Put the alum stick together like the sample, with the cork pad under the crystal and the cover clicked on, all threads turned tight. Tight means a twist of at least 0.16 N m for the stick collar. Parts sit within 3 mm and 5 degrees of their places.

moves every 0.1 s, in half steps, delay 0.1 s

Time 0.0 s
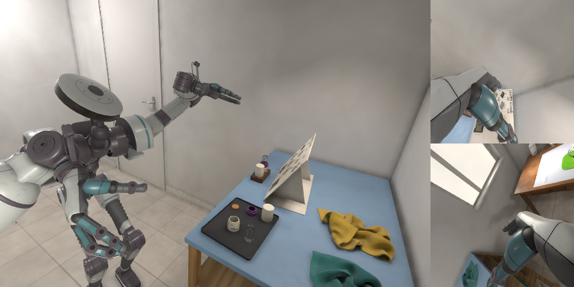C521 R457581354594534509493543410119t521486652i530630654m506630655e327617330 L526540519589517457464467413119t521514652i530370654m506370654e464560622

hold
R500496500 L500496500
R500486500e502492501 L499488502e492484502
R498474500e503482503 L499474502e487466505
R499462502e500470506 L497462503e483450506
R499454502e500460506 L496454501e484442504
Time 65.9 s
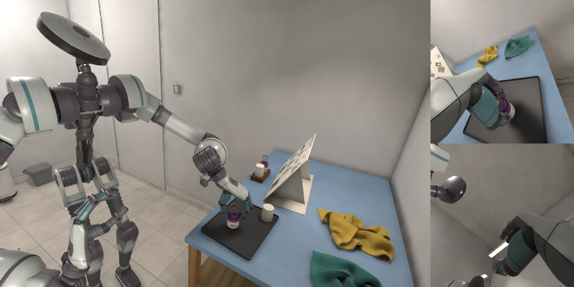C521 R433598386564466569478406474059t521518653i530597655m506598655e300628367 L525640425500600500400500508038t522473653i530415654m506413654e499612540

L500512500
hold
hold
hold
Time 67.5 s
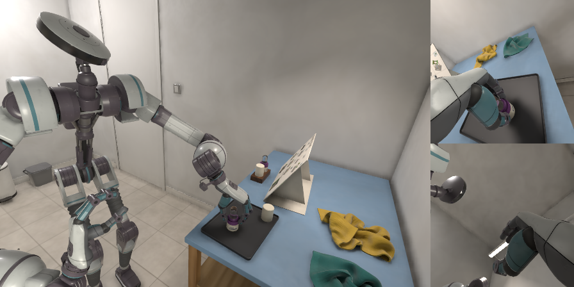C521 R433598386564466569478406474059t521518653i530597655m506598655e300628367 L525642425500600500400500508039t521473653i530415654m506412654e499613541

Lt501500500
Li499499500m500499500
Lt500500499i500499500m500499500
Lt500504500i500494500m500495500
Lt500508500i500490500m500490500
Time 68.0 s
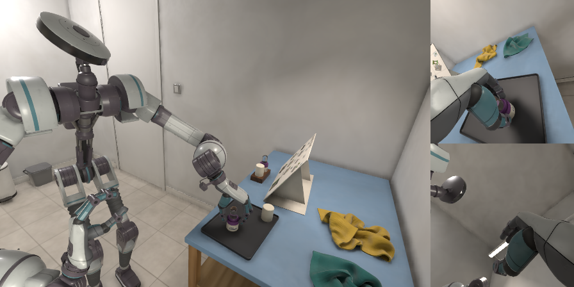C521 R433598386564466569478406474059t521518653i530597655m506598655e300628367 L525642425500600500400500508044t522476653i530413655m506410654e499613541

Lt500506500m500492500
Lt500502500i500496500m500497500
Lm500501500
hold
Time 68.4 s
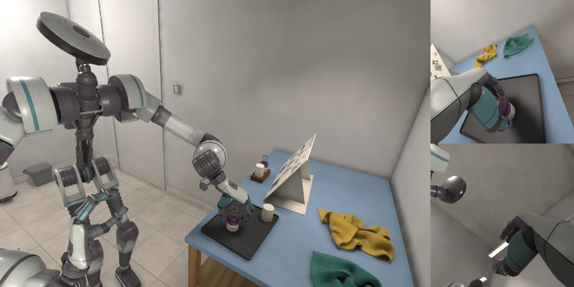C521 R433598386564466569478406474059t521518653i530597655m506598655e300628367 L525642425500600500400500508058t522482653i530403655m506402654e499613541

L500488500
L500466500
L500432500
L500402500
L512392514491490498500e520464497
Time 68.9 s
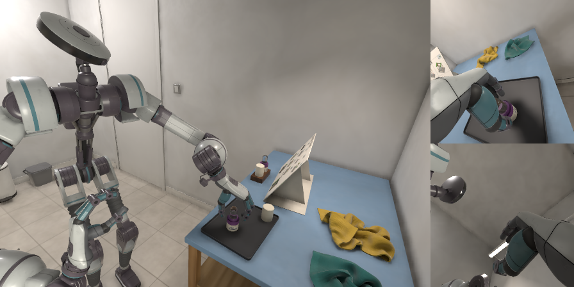C521 R433598386564466569478406474059t521518653i530597655m506598655e300628367 L525636425500600500400500508058t522481653i530403655m506403654e500612539

L530404536478476493500e512474530
L550444562462462489500e495498571
L562492577453452485500e475524597
L568526584447446484500e459538609
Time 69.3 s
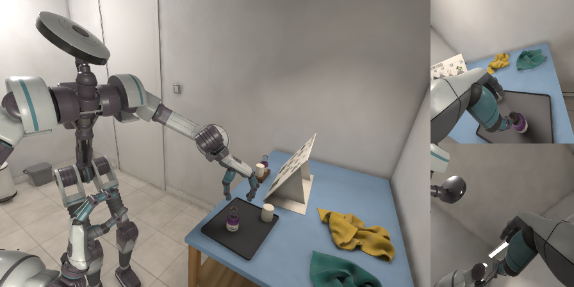C521 R433599386564466569478406474059t521518653i530597655m506598655e300628367 L531618430505599486400504494058t522481653i530403655m506403654e502607544

L570538582446444482500e450540605
L566550576449448484500e447540594
L563564571455454484500e446538579
L552566559466464488500e453532561
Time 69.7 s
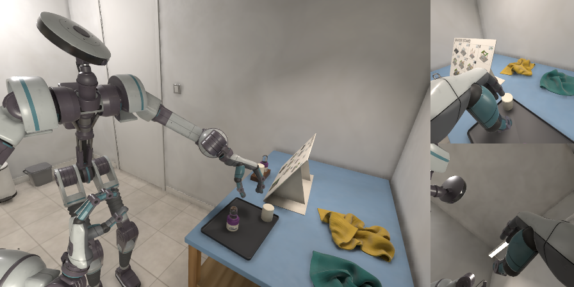C521 R433598386564466569478406474059t521518653i530597655m506598655e300628367 L545623445525587457410504456058t522481653i530403655m506403654e493614565

L537552542477476491500
L522532523488486495500
L508518508
L502504501500498498500
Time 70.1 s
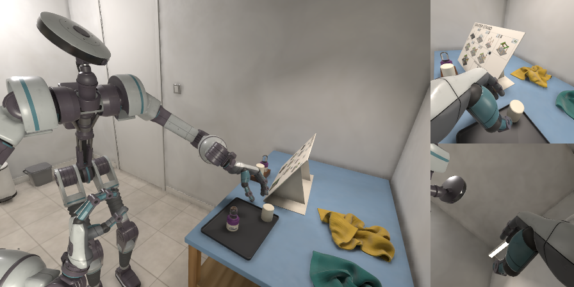C521 R433598386564466569478406474059t521518653i530597655m506598655e300628367 L554633454538577448420500440058t522481653i530403655m506403654e486619574

hold
hold
L508510490t500502500i500498500m500498500
L517522477t500503500i500497500m500497500
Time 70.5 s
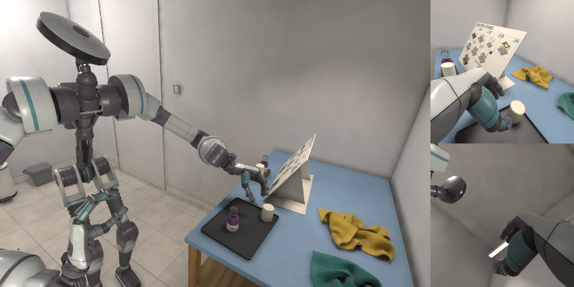C521 R433598386564466569478406474059t521518653i530597655m506598655e300628367 L554634454539576448420500440058t522481653i530403655m506403654e486619574

L526536465i500497500
L531538459e504518458
L528534464e503514462
L522526472e503510470
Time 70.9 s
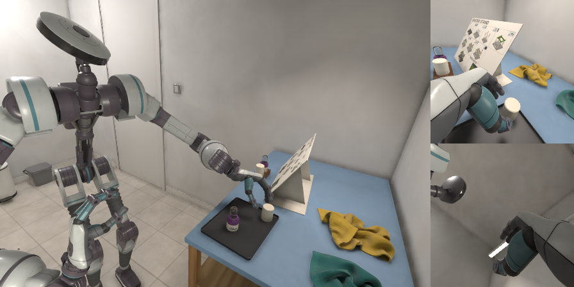C521 R433599386564466569478406474059t521518653i530597655m506598655e300628367 L559640448539576449420500440063t522484653i530400655m506400654e486623568

L516522480
L513518484
L508510490
hold
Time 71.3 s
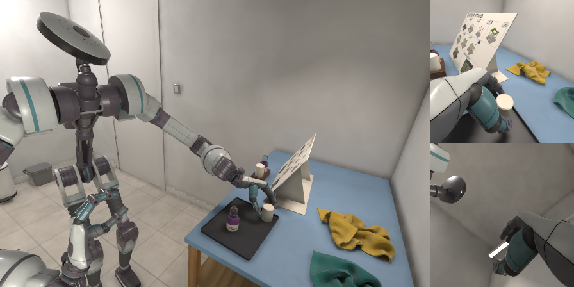C521 R433598386564466569478406474059t521518653i530597655m506598655e300628367 L563644443539576449420500440063t522484653i530400655m506400654e486625562

hold
hold
Lt500496500i500504500m500503500
Lt500492500i500507500m500507500
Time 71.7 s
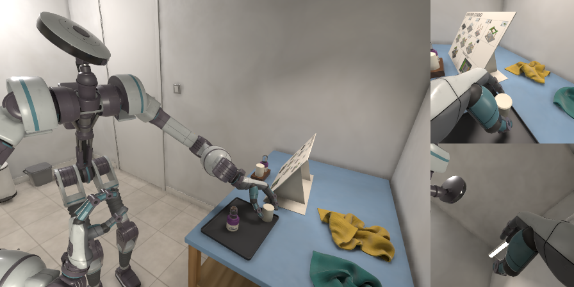C521 R433598386564466569478406474059t521518653i530597655m506598655e300628367 L563645442539576448420500440063t522484653i530400655m506400654e486625562

Lt500489500i500510500m500510500
Lt500489500i500510500m500510500
Lt500490500i500511500m500510500
Lt500502500i500501500m500499500
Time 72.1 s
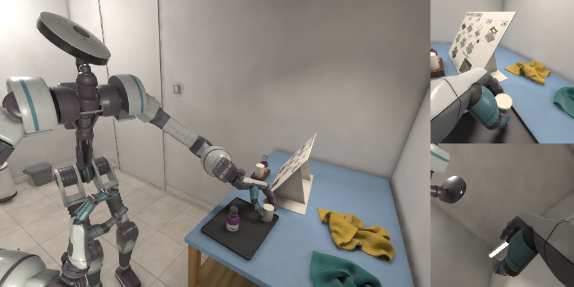C521 R433598386564466569478406474059t521518653i530597655m506598655e300628367 L563645442539576448420500440042t522474654i530411655m506411654e486625562

Lt500488497i499507498m500502499
Lt502473492i499515495m500507497
Lt503464488i499523493m500511496
Lt503466489m501512496
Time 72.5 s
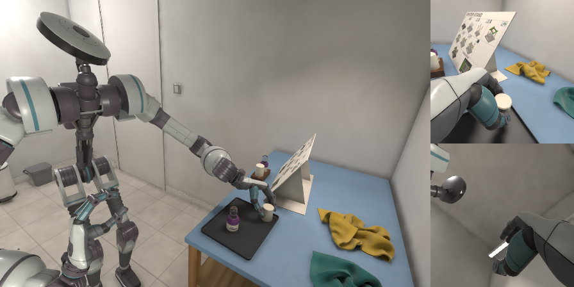C521 R433598386564466569478406474059t521518653i530597655m506598655e300628367 L563645442539576448420500440039t522471653i530412654m505411654e486625562

Lt503465489i500525493m501514496
hold
L500490500
L500474500
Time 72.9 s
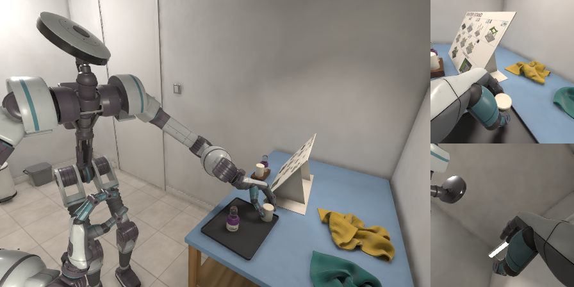C521 R433598386564466569478406474059t521518653i530597655m506598655e300628367 L563645442539576448420500440039t522471653i530413654m506412654e486625562

L500448498
L495424497500502500500e521476495
L475416490500508500500e522472499
L445424479500518500500e516478504
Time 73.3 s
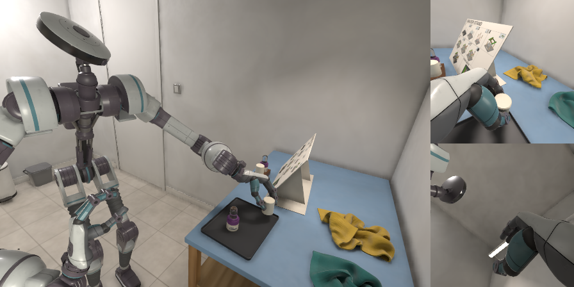C521 R433598386564466569478406474059t521518653i530597655m506598655e300628367 L562634442539576448420500440039t521471653i530413654m506411654e488623561

L418442467500526500500e508488506
L405452460500530500500e506490507
L405460460500530502500e503492503
L415466464500528502500e502494500
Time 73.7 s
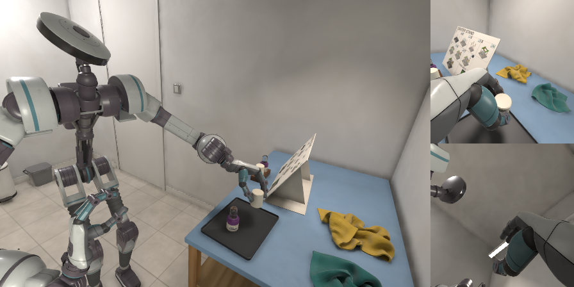C521 R433598386564466569478406474059t521518653i530597655m506598655e300628367 L546622435530576442411501455039t521471653i530413654m506412654e490620562

L431474472500522502500e502498500
L452484479500516500500e504500499
L472488486498510500500
hold
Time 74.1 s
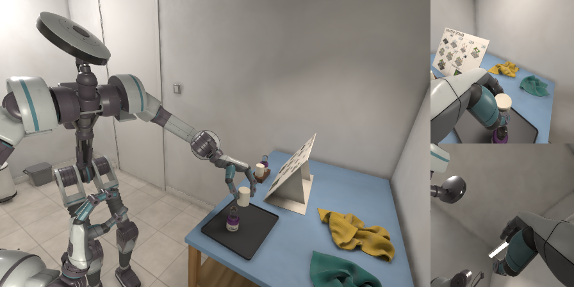C521 R433599386564466569478406474059t521518653i530597655m506598655e300628367 L533617430522576439405501467039t521471653i530413654m506412654e491619562

hold
L500500500
hold
L498500499
L484506494
L470510489
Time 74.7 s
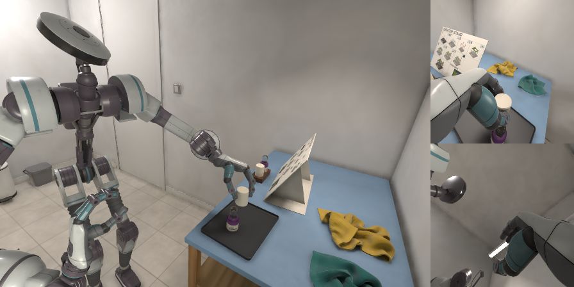C521 R433598386564466569478406474059t521518653i530597655m506598655e300628367 L532616430520576438405500468039t521471653i530413654m506412654e491619561

L463516484
L468520485
L479530491
L493538498e489508507
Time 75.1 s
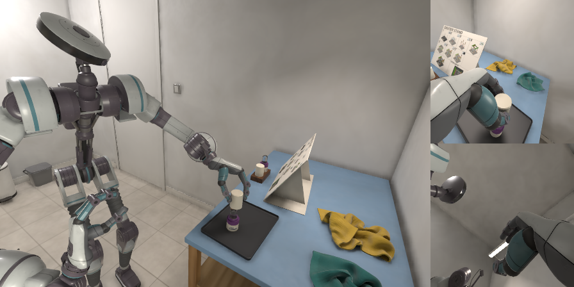C521 R433598386564466569478406474059t521518653i530597655m506598655e300628367 L526619427521576438405500468039t521471653i530413654m506412654e489622559

L500544500e489506515
L500544502
L498538500
L500528500
